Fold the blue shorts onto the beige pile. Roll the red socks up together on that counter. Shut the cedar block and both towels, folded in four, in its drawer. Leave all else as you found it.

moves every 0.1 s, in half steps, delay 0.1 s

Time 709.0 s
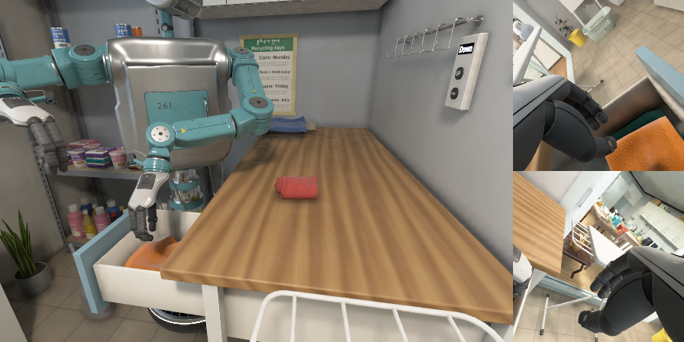C521 R407540364523596484579472445030t515524624i521570625m504570625e315506421 L436585384500600499504501600021t515471624i521435625m504435625e501530446

L509456527500488498500
L511456529500488498500
L510456535500488500500
L512456540502488500500
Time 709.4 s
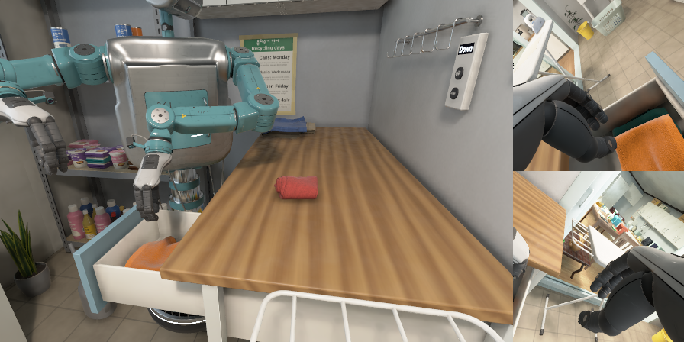C521 R408540364523596484579472445030t515524624i521570625m504570625e315506421 L438575390500600499495501600021t515471624i521435625m504435625e504528446

L514456540502488500500
L510464533500490500500e511488495
L507474525500492498500
L505488513
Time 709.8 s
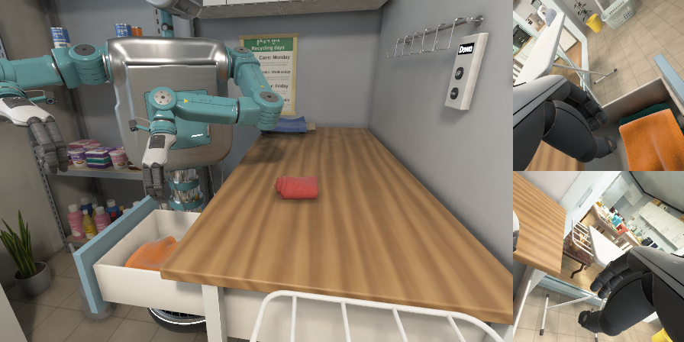C521 R408540364523596484579472445030t515524624i521570625m504570625e315506421 L441567398500600499487501599021t515471624i521435625m504435625e507526445

L502496504
hold
hold
hold
Re504514500
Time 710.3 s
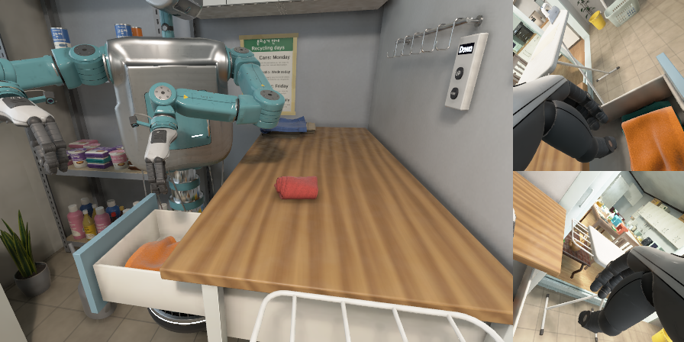C521 R407540364522596484579472445030t515524624i521570625m504570625e315506421 L441566399501600500485500599021t515471624i521435625m504435625e507526445

Re504524502
Re506532503
Re510538501
Re514544502
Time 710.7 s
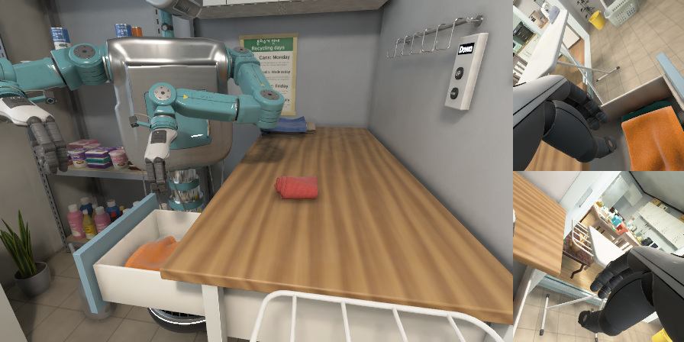C521 R407540364523596484579472445030t515524624i521570625m504570625e316512421 L441566399501600500485500599021t515471624i521435625m504435625e507526445

Re516544502
Re520548502
Re524554503
Re530560503
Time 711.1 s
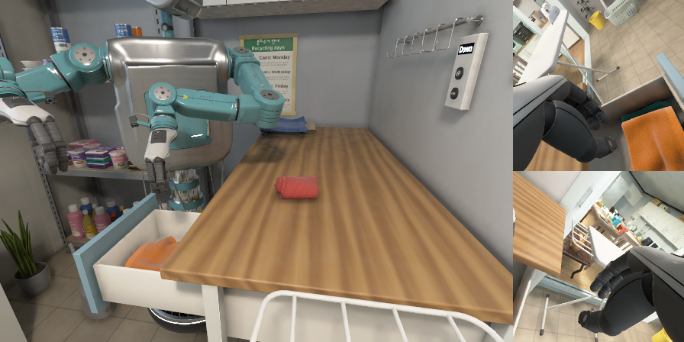C521 R407540364523596484579472445030t515524624i521570625m504570625e320523422 L441566399501600500486500599021t515471624i521435625m504435625e507526445

Re534560504 Lt500503500i500497500m500497500
R497506508498498498500e517542514 L504494502500498500500t500509500i500491500m500492500
R490516517496496496500e491520529 L508486505t500514500i500486500m500486500
R481526526495494491500e468510549 L513478510498496500500t500517500i500483500m500483500
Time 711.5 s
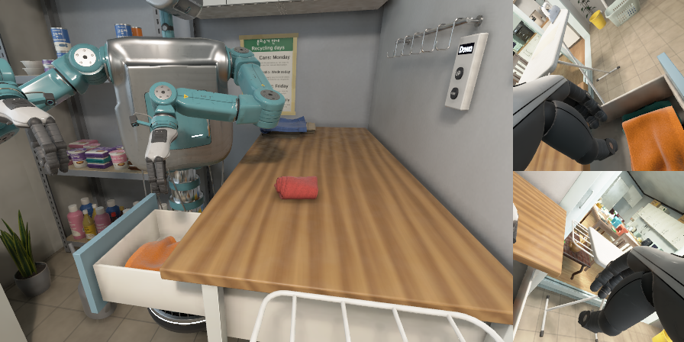C521 R406541366525596483579470446030t515524624i521570625m504570625e323532425 L442565399501600500485500599036t515479624i521427625m504428625e508526445

R476536534493492487500 L517472512496496500500t500518500i500482500m500482500
R476542538492490485500 L519470510496494500500t500519500i500482500m500482500
R475542539492490485500 L521470510496494500500t500516501i500482500m500482500
R475544539492490485500 L521470510498494500500t500516499i500485499m500483500
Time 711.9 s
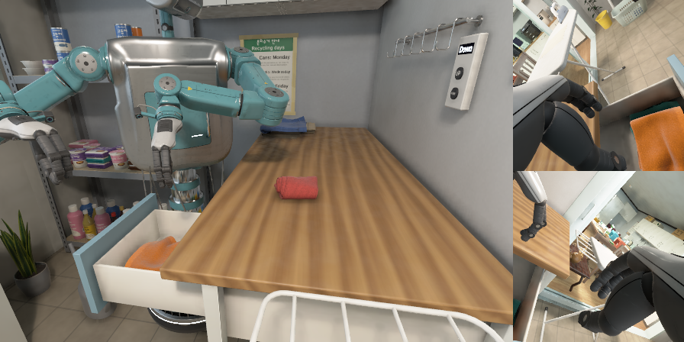C521 R402549373536591480579459454030t515524624i521570625m504570625e315534440 L446559402501600497481503598081t515501625i521404625m504405625e511524446

R478546538492490485500 L521472510498494500500t500511498e518478498
R478546536492490485500 L521474508496494500500t500507498i500495499e521464494
R480546536492490485500 L521476506e523458493
R484548534491490487500 L519478506498496500500e521458494
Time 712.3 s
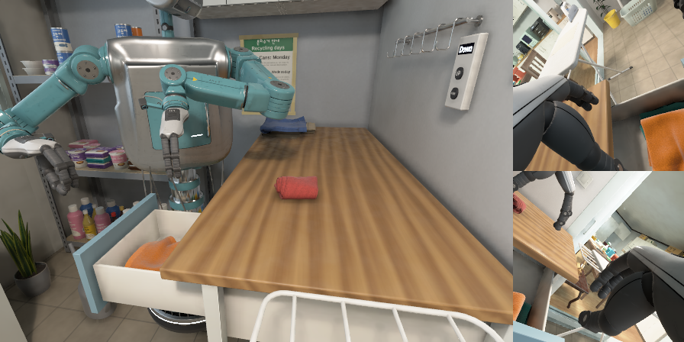C521 R397558381548585477576447462030t515524624i521570625m504570625e314540456 L450553404501600495477505597096t515512623i521394624m504394625e515518445

R484550534493490487500 L521478506498494500500e519456496
R486548535494490485500 L521478506496494500500e516460498
R486550533492494483500 L522482504496494498500e516468500
R488550531492494481500 L522482502498494498500e514474502
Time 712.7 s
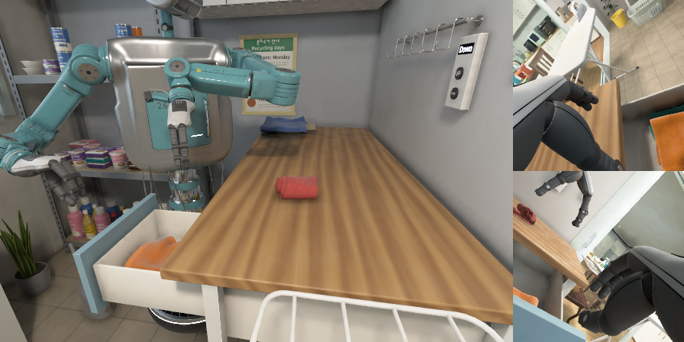C521 R394569388558578476571437470030t515524624i521570625m504569625e320548469 L455548405502600492473508596096t515512623i521394624m504394625e519510445

R490550533492494481500 L520482504498496500500e516474502
R490552533492494481500 L522484504498496500500e516476504
R490552531492496481500 L522486502498494498500e516474504
R491552529492496483500 L522484502496494498500e514472504
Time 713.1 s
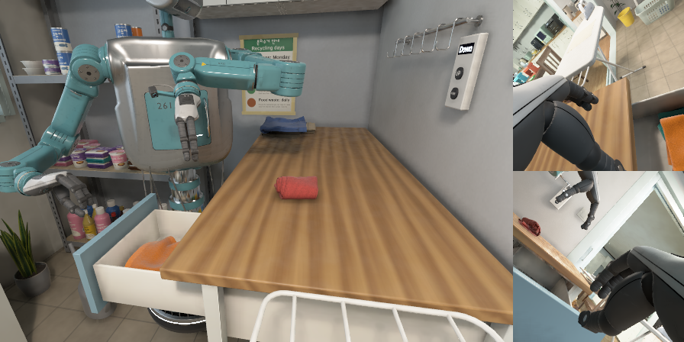C521 R393579395570566474562425476030t515524624i521570625m504569625e331556478 L459545405503600491470510595096t515512623i521394624m504394625e523504445

R493554529494494483500 L522486502496496500500e515474506
R495556530494494481500 L522488500496496500500e517476508
R495556528494494481500 L522488500498494500500e513476508
R495546524494496485500 L518490500498496498500e509482505
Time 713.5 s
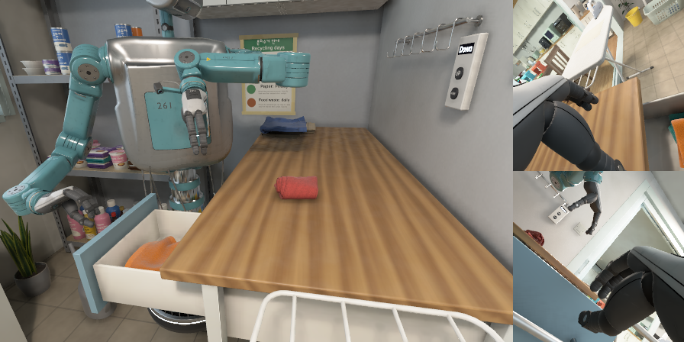C521 R391590401580554474552416482030t515524624i521570625m504570625e339560480 L464542406504599488466513593096t515512623i521394624m504394625e526499447

R498534518495496489500 L512494499498496498500
R501520510 L508498499
hold
hold
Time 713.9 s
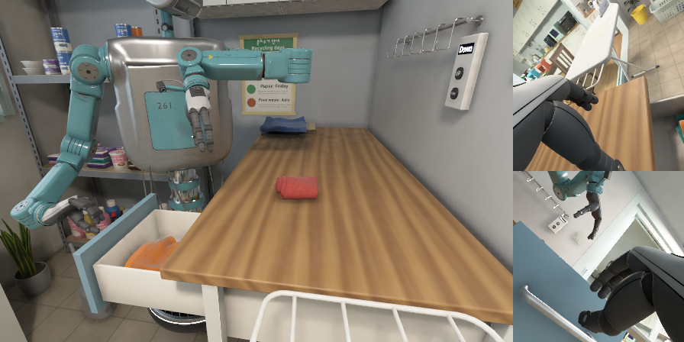C521 R391595404583550474548413485030t515524624i521570625m504569625e341562479 L466541406505599487464514592096t515512623i521394624m504394625e527498447

hold
R500512500500500498500
R500524502
R502534502498500496500
R504538502497500494500
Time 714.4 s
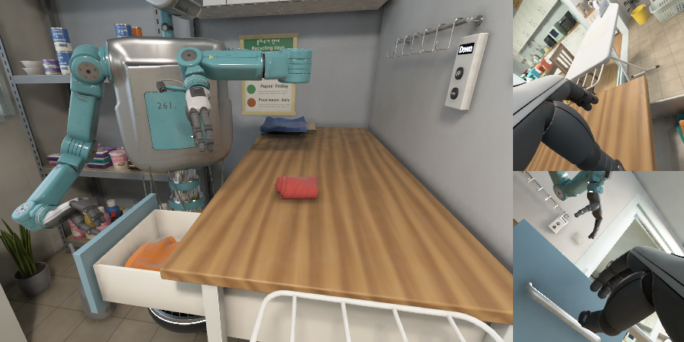C521 R391599404584548474546412486030t515524624i521570625m504569625e343563477 L466541406505599487465514592096t515512623i521394624m504394625e527498447

R506536503497500494500
R508528501499500494500
R512520499
R518514498
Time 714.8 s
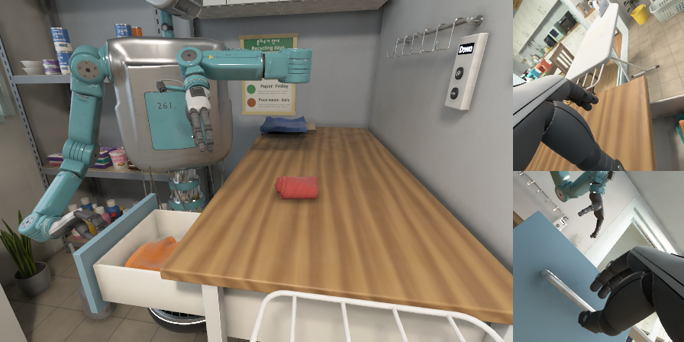C521 R393605404586544473542410487030t515524624i521570625m504569625e347565472 L466541406505599487465514592096t515512623i521394624m504394625e527498447

R522510498
R525508497
R523504497
R519502496
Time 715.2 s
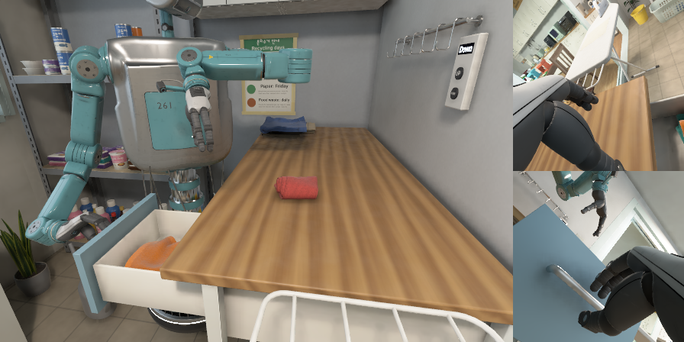C521 R398607404586544473542410487030t515524624i521570625m504569625e350566471 L466541406505599487465514592096t515512623i521394624m504394625e527498447

R510500499
R504500500
hold
hold
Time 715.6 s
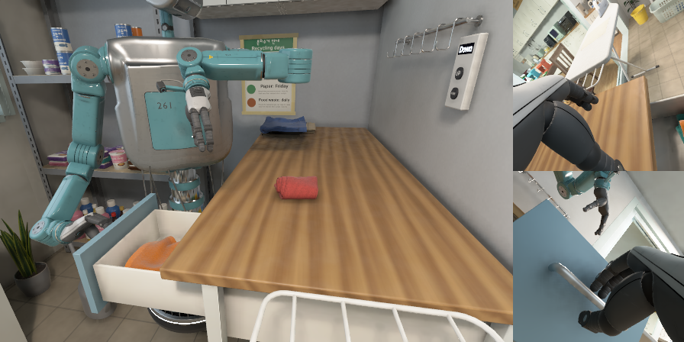C521 R400607403586544473542410487030t515524624i521570625m504569625e351566471 L466541406505599487465514592096t515512623i521394624m504394625e527498447

R502500498
R504500498
R510500499
R514500498
R517500496
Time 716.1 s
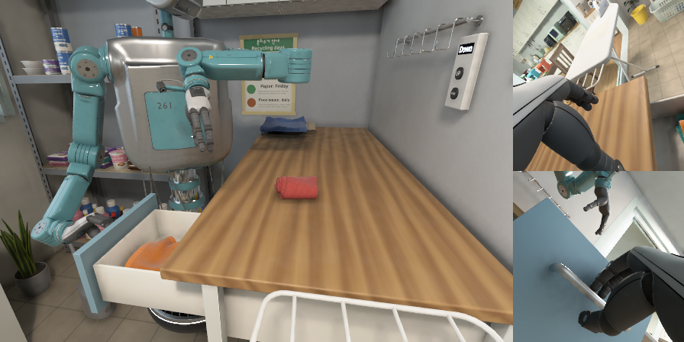C521 R402607403586544473542410487030t515524624i521570625m504569625e352567471 L466541406505599487465514592096t515512623i521394624m504394625e527498447

R519500496
R523500497
R527500495
R533500494
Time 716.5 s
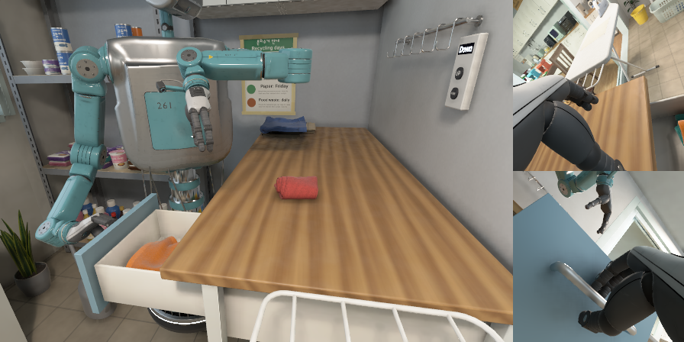C521 R406607402586544473542410487030t515524624i521568625m504569625e354567471 L466541406505599487465514592096t515512623i521394624m504394625e527498447

R537500492
R541500491e507502491
R545500491i500503501e501502488
R549500489e509504489
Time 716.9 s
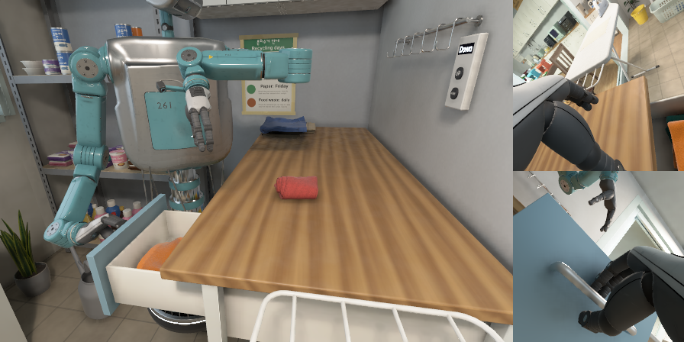C521 R414607401586544473542410487029t515524624i521567625m504570625e356568470 L466541406505599487465514592096t515512623i521394624m504394625e527498447

R551500490i501504501
R554500488
R554500488
R553500490i500505501
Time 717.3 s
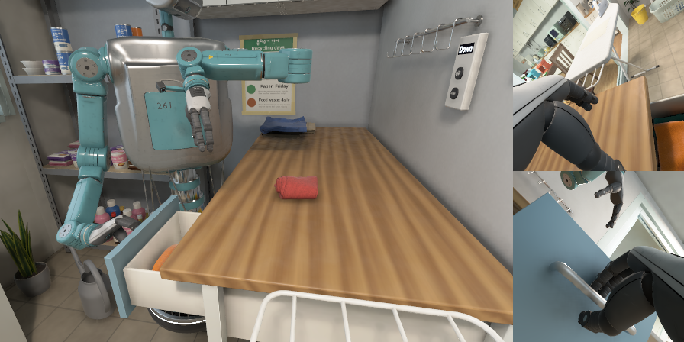C521 R425607398586544473542410487030t515524624i522568625m504569625e361569468 L466541406505599487465514592096t515512623i521394624m504394625e527498447

R551498490
R551498490
R549500489i500505501
R549500489i500506501
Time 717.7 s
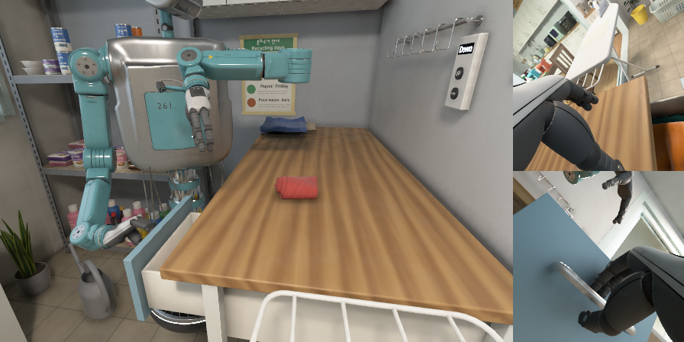C521 R435607396586544473542410487030t515524624i521568625m504569625e367570465 L466541406505599487465514592096t515512623i521394624m504394625e527498447

R551498490
R551498490
R549500489
R548498489
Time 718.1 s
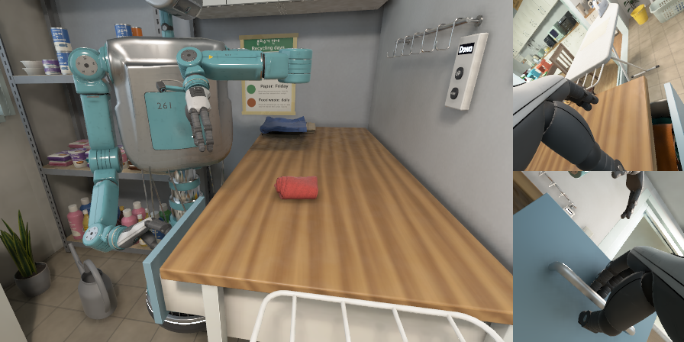C521 R447607394586544473542410487030t515524624i521569625m504569625e373570462 L466541406505599487465514592096t515512623i521394624m504394625e527498447

R545500491i500506501
R539500492
R533500494
R529498493e510496483
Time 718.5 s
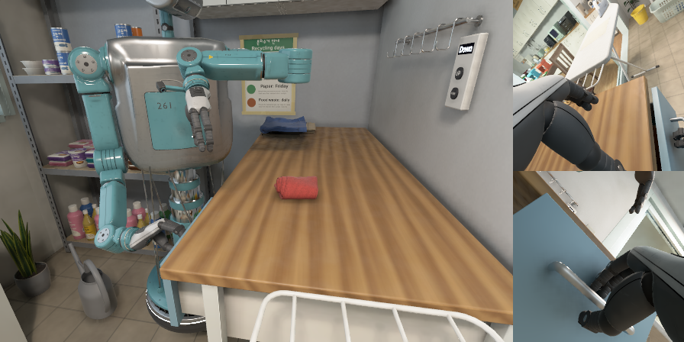C521 R454607393586544473542410487031t515524624i521570626m504569625e379569459 L466541406505599487465514592096t515512623i521394624m504394625e527498447

R529498493e506496483
R525500495i500504501e508498485
R521500496500500500500e507500489
R517500496e507500491
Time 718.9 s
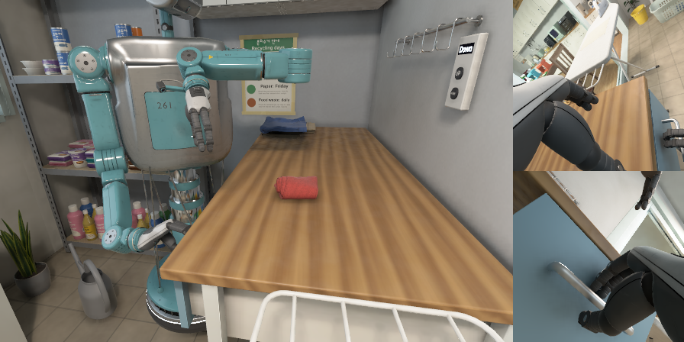C521 R459606392586544473542410487031t515524624i521571626m504569625e380569456 L466541406505599487465514592096t515512623i521394624m504394625e527498447

R510500497i501503500
R506500499
Ri501502500
hold
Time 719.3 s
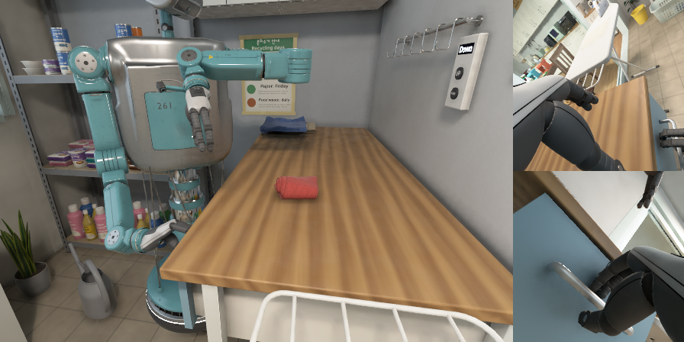C521 R460606391586544473542410487031t515524624i522570625m504569625e381569456 L466541406505599487465514592096t515512623i521394624m504394625e527498447

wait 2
R504500500i500502500
R506500501
R510502499i500502500
R510502499i500502501e499498490
R510502499e495498489
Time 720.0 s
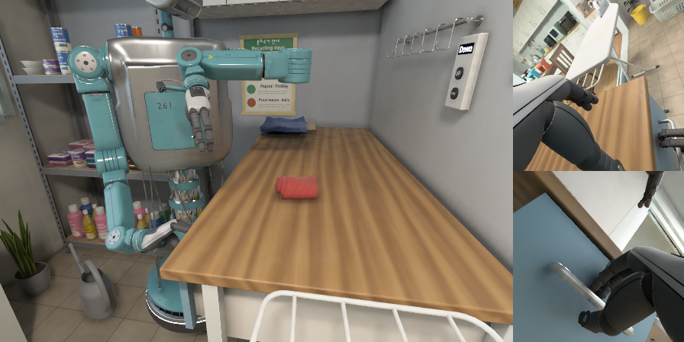C521 R461606391586544473542410487031t515524624i521570625m504569625e381568455 L466541406505599487465514592096t515512623i521394624m504394625e527498447

R508502499
R510502499
R510500499i500501500
R510500499
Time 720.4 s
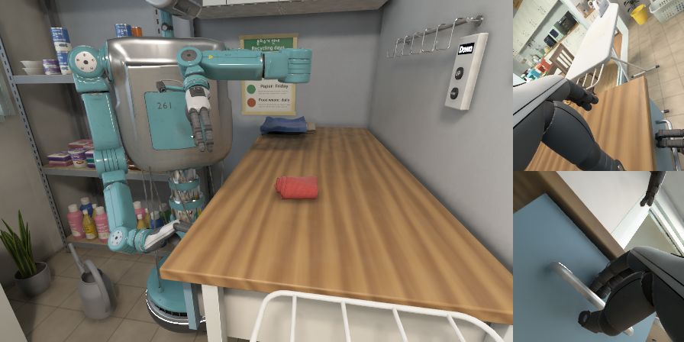C521 R463606391586544473542410487031t515524624i521570626m504569625e382568454 L466541406505599487465514592096t515512623i521394624m504394625e527498447

R510502499i500501500
R510502497
R510502497e499498490
R510500497e497498490
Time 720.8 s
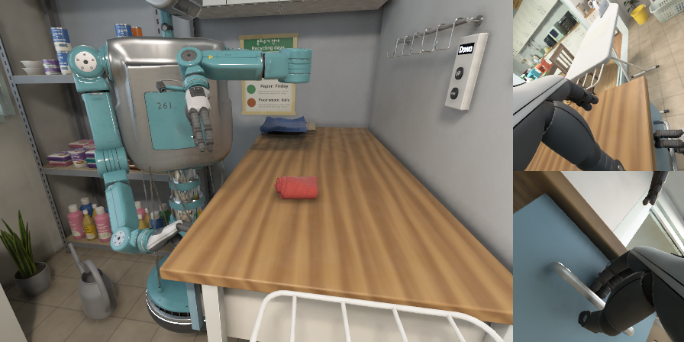C521 R465606391586544473542410487030t515524624i521570625m504569625e383568452 L466541406505599487465514592096t515512623i521394624m504394625e527498447

R508502499i499500500e501498492
R506502499i500499500
R508500499
R508498499 L500500500
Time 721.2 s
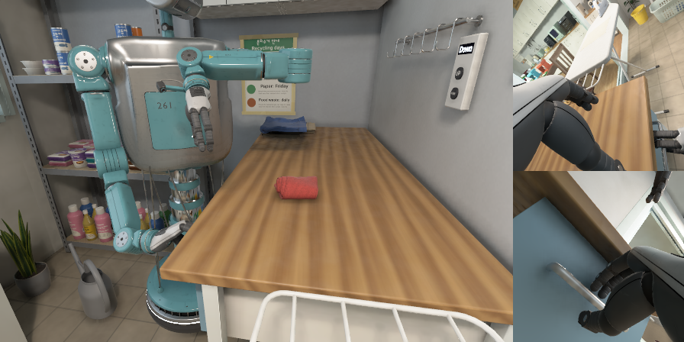C521 R467607390586544473542410487031t515524624i521570626m504569625e383567451 L466541406505599487465514592096t515512623i521394624m504394625e527498447

R508500499
R508500499
R508500497e501498492
R508500499e499498490
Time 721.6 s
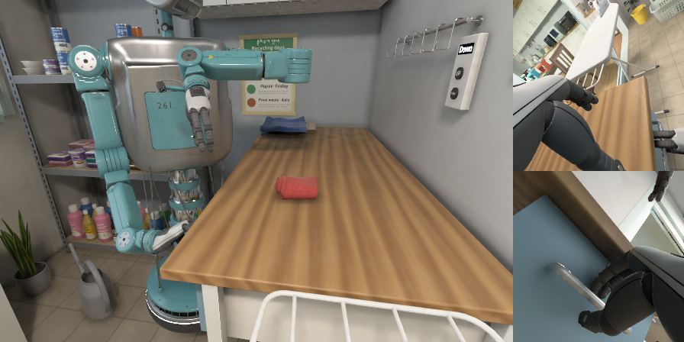C521 R469606390586544473542410487030t515524624i521570626m504569625e384567450 L466541406505599487465514592096t515512623i521394624m504394625e527498447

R508500497e501498492
R508500499e505498492
R510502497
R510502497
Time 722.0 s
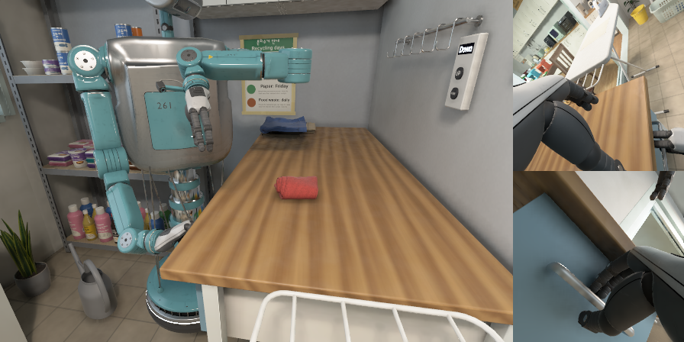C521 R470606390586544473542410487029t515524624i521567625m504569625e384566448 L466541406505599487465514592096t515512623i521394624m504394625e527498447

R510502499i500504501
Ri500505501
R500500500500500500500i500506501
R502502500i500507501
Ri500507501
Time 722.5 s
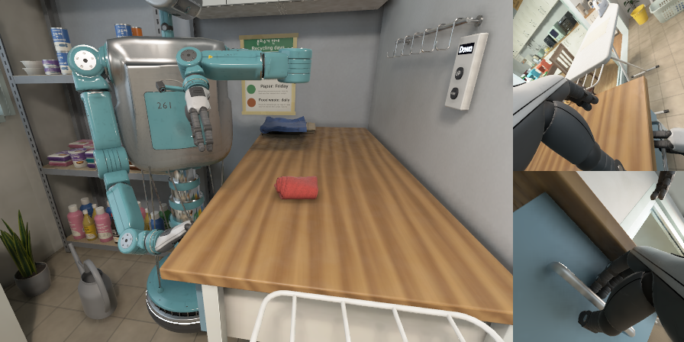C521 R470606390586543474541410487029t515524624i521567625m504569625e385566448 L466541406505599487465514592096t515512623i521394624m504394625e527498447

hold
Ri501507502
hold
R504498500
R500498502i501508502
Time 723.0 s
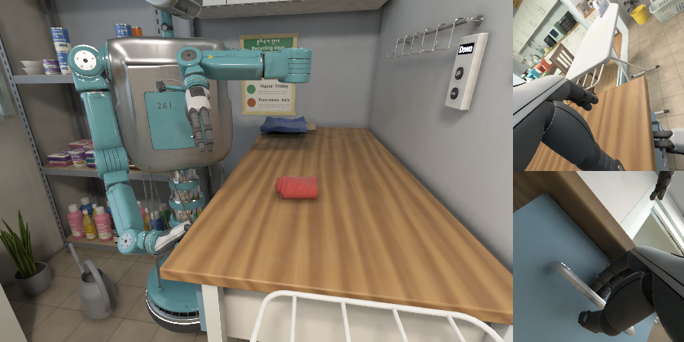C521 R470607390586543473541410487029t515524624i521568625m504569625e384566448 L466541406505599487465514592096t515512623i521394624m504394625e527498447

R494500503
R485500504500500502500i500507501
R477500503
R473500505i499498499
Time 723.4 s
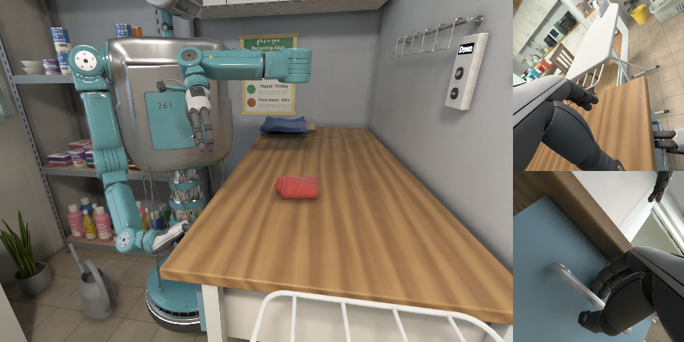C521 R466607391586544474542410487033t515524624i521575627m504569625e381567450 L466541406505599487465514592096t515512623i521394624m504394625e527498447

R473500505i500495499
R473502505500502500500i500495499
R475500505
R475500505
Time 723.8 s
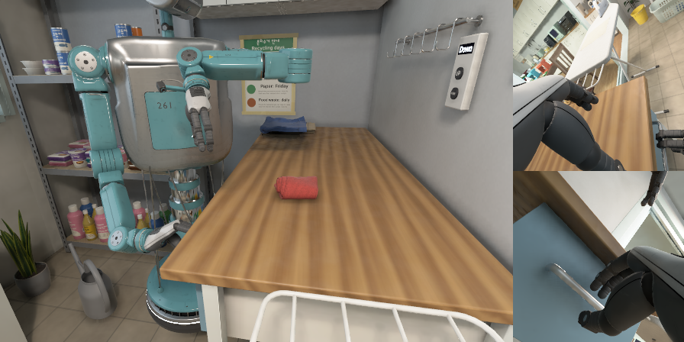C521 R461607391585544473542410487031t515524624i521570626m504569625e377568453 L466541406505599487465514592096t515512623i521394624m504394625e527498447

R473500505i500499500
R477500503
R485502504
hold
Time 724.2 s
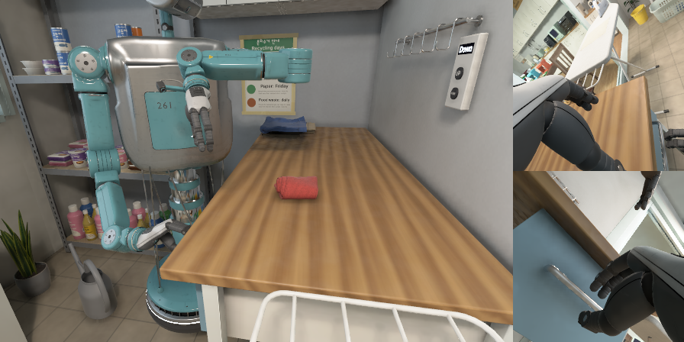C521 R456607392585544473542410487030t515524624i521569626m504569625e374569455 L466541406505599487465514592096t515512623i521394624m504394625e527498447

R498500500
hold
hold
R492500501t500497500i500503500m500503500
R484500502t500492500i500509500m500509500
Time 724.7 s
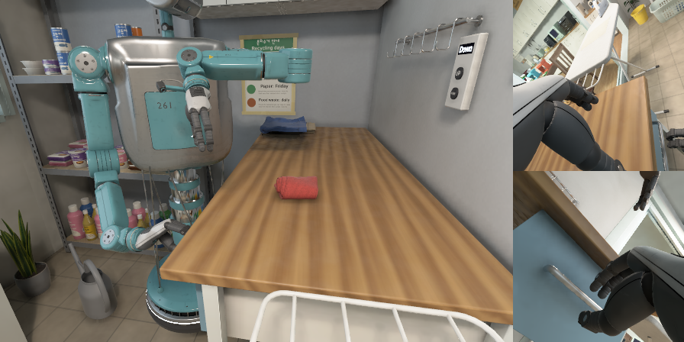C521 R456607392585544473542410487031t515524624i521570626m504570625e373569455 L466541406505599487465514592096t515512623i521394624m504394625e527498447

R475498505t500486500i500514500m500514500
R469496507t500483500i500517500m500517500
R467494504t500482500i500518500m500518500
R467494504t500481500i500518500m500518500
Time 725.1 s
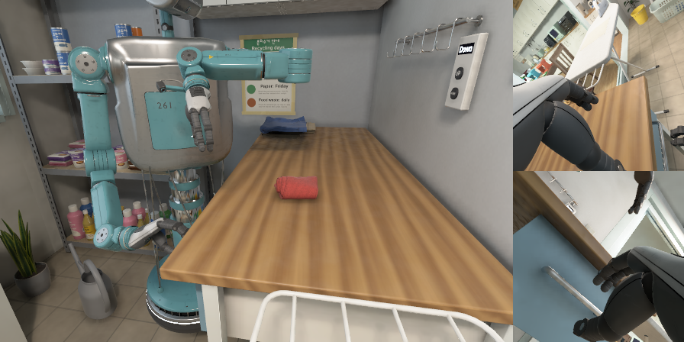C521 R449606393585544473542410487067t515506625i521589626m504588626e368569458 L466541406505599487465514592096t515512623i521394624m504394625e527498447

R469494505t500483499i500516499m500518500e469498505
R469494505500498500500t500487498i500511498e469496505
R469492505e473498507
R469492505t500497499
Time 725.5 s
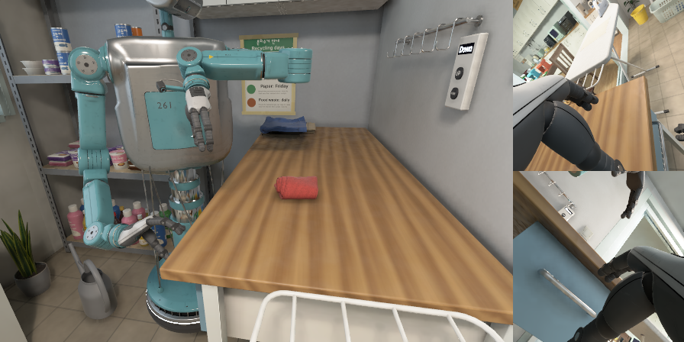C521 R443604394586544473543410487096t515489623i521605624m504606626e362569460 L466541406505599487465514592096t515512623i521394624m504394625e527498447

R472490503502500502500
R472488501
R473490503502500504500
R473490503
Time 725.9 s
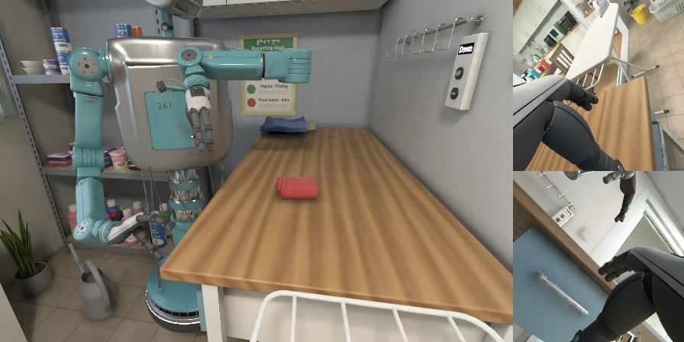C521 R437602395585546474544411486096t515488623i521606624m504606626e356568462 L466541406505599487465514592096t515512623i521394624m504394625e527498447

R473488503502500502500
R474486501502500502500
R474486501502500504500
R476486501500500504500
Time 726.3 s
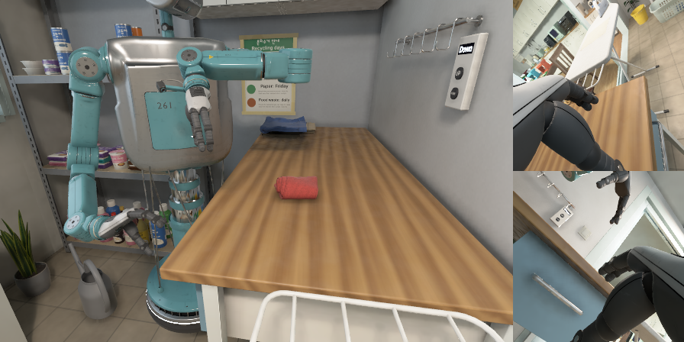C521 R431600395583549474547413485096t515488623i521606624m504606626e350566464 L466541406505599487465514592096t515512623i521394624m504394625e527498447

R482488502500500502500
R488490501
hold
R498498500
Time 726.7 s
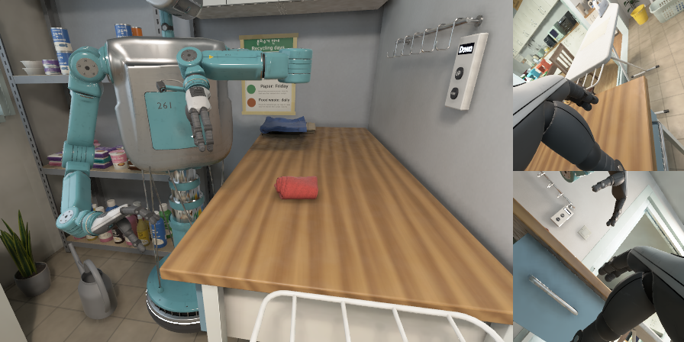C521 R428598395583550474547413485096t515488623i521606624m504606626e348565465 L466541406505599487465514592096t515512623i521394624m504394625e527498447

hold
hold
hold
hold
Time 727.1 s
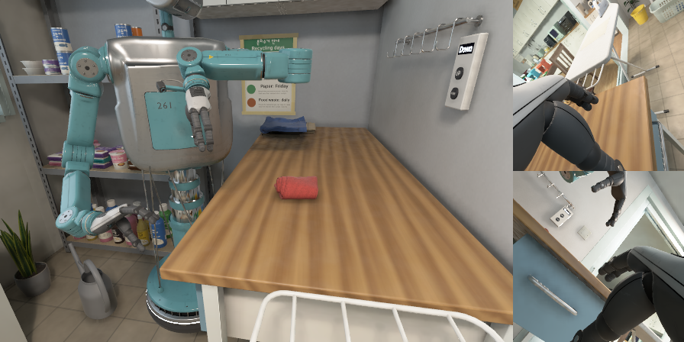C521 R428598395583550474547413485096t515488623i521606624m504606626e348565465 L466541406505599487465514592096t515512623i521394624m504394625e527498447

hold
hold
hold
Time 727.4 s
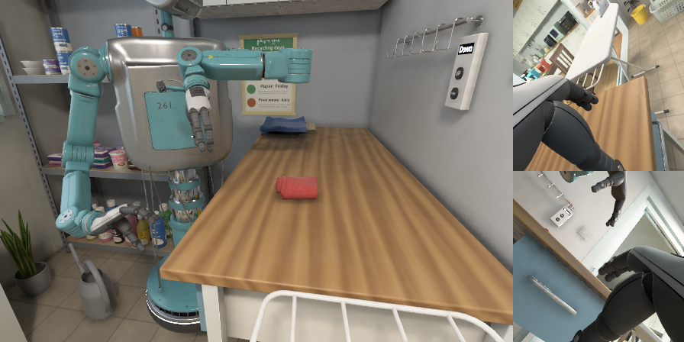C521 R428598395583550474547413485096t515488623i521606624m504606626e348565465 L466541406505599487465514592096t515512623i521394624m504394625e527498447

hold
hold
hold
hold
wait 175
done
